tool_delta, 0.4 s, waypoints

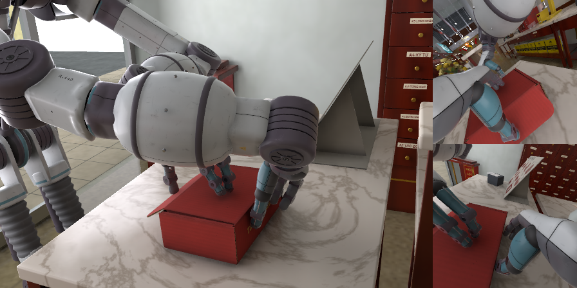R 76 422 733, -29 95 16, 54 3 84, 70, tips 21 12 153, 30 103 154, 6 103 154. L -65 397 793, 22 96 -17, -76 28 59, 119, tips 22 10 151, 30 -130 153, 5 -130 155. Base. Camera 482, -2 36 93, 100 6 0

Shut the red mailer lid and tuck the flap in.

R499500499500500500499t500500500i500500500m500500500 L499508517526500500499t499499501i500500501m500500500 B500500500
